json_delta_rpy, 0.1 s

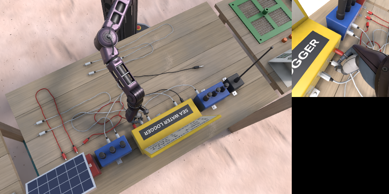R 404 -638 45, 50 19 -85, -41 -81 -42, 3, tips 13 27 105, 13 48 106, 6 38 53, -9 36 47, -18 35 43. Base. Camera 509 -885 1231, -11 30 -95, 86 51 6

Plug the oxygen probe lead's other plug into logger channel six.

{"arm": {"position": {"x": 1.3, "y": -0.3, "z": 0.1}, "grip": 0.00, "thumb": {"thumb_x": 1.5, "thumb_y": 7.6, "thumb_z": -5.5}, "index": {"index_x": 1.8, "index_y": -7.1, "index_z": -6.6}}}
